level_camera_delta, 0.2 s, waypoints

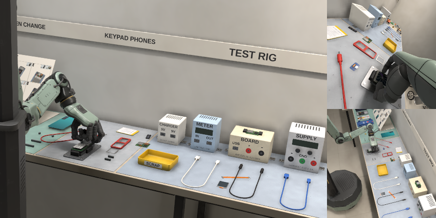R -248 721 1752, 2 100 0, 94 -2 -34, 21, tips 22 29 129, 23 84 131, 8 52 90, -13 49 80. Camera 746, 2 30 95, 100 -7 0

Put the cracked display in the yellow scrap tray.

R501502501501500499496t500501499i500495500m500500500r500500500
